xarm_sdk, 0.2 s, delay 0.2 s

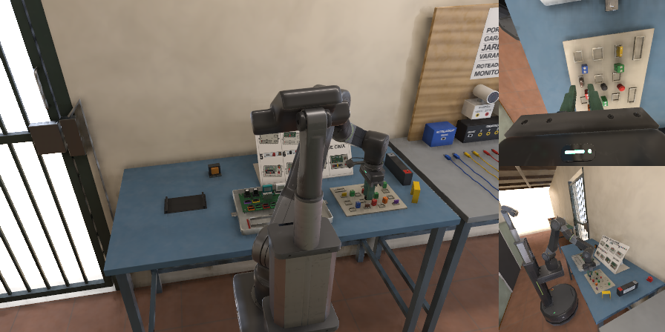R 382 -425 892, 0 0 -100, 100 -3 0, 22. Base. Camera -721 185 1771, 84 -12 -53, -16 -99 -3
arm.set_servo_cartesian([382.3, -425.3, 892.5, -179.9, -0.2, 88.2])
arm.set_gripper_position(168)
base.move(0.0, 0.0, 0.0)

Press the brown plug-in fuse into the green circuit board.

arm.set_servo_cartesian([380.9, -430.5, 880.6, -179.8, 0.1, 88.2])
base.move(0.0, -0.2, 0.0)
